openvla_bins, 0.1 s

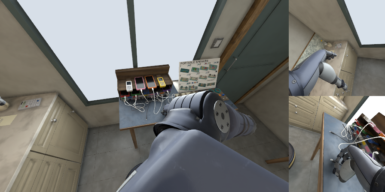R 183 166 847, -6 68 73, -95 -26 16, 0, tips 18 37 105, 19 54 108, 6 44 66, -10 40 59, -21 40 53. L -479 -10 320, 0 65 76, 79 46 -39, 96, tips 15 12 123, 21 -106 124, 4 -106 125, -13 -107 122, -28 -104 102. Base. Head -53 50. Camera 757, 0 -65 -76

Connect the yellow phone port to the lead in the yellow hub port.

128 126 126 128 131 132 1 128 128 128 128 128 128 128 128 128 128 128 128 128 128 128 128 128 128 128 128 128 255 128 128 128 128 128 128 128 128 128 128 128 128 128 128 128 128 128 128 128 128
